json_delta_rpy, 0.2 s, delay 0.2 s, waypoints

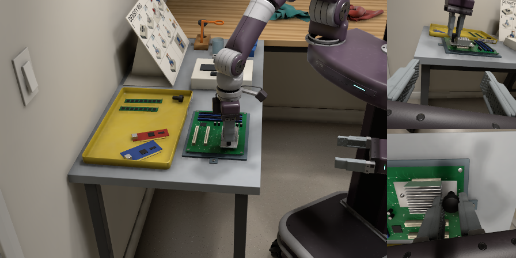R 527 -31 869, 1 0 -100, 43 90 1, 24. L 316 194 874, 70 -71 -7, -71 -70 -2, 94. Base. Camera 1089 894 1609, -36 -75 -55, -89 46 -3

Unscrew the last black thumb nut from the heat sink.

{"right": {"position": {"x": -2.0, "y": 0.6, "z": 1.9}, "rotation": {"roll": -0.7, "pitch": 0.1, "yaw": 56.1}, "grip": 0.00}, "left": {"position": {"x": -0.5, "y": 0.0, "z": 0.3}, "rotation": {"roll": 0.1, "pitch": -0.1, "yaw": 0.0}}, "base": {"forward": -0.1, "left": 0.0, "turn_left": 0.0}}
